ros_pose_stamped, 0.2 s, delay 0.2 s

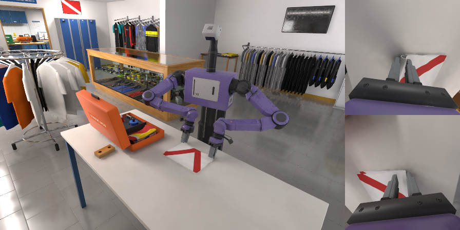R 290 -60 27, 30 -8 -95, -92 23 -31, 25. L 348 174 27, 30 -7 -95, 92 -23 31, 18. Base. Camera 1374 487 776, -78 -47 -41, -52 85 2
right_pose: {position: {x: 0.2901, y: -0.0601, z: 0.0271}, orientation: {x: -0.608, y: 0.779, z: -0.123, w: 0.095}}
right_gripper: {position: 0.0250}
left_pose: {position: {x: 0.3483, y: 0.1744, z: 0.0274}, orientation: {x: 0.777, y: 0.610, z: 0.096, w: 0.124}}
left_gripper: {position: 0.0183}
base: {forward: 0.0000, left: 0.0000, turn_left: 0.000}

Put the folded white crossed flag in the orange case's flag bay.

right_pose: {position: {x: 0.2765, y: -0.0565, z: 0.0381}, orientation: {x: -0.611, y: 0.783, z: -0.093, w: 0.073}}
left_pose: {position: {x: 0.3343, y: 0.1770, z: 0.0379}, orientation: {x: 0.781, y: 0.613, z: 0.075, w: 0.094}}
left_gripper: {position: 0.0268}
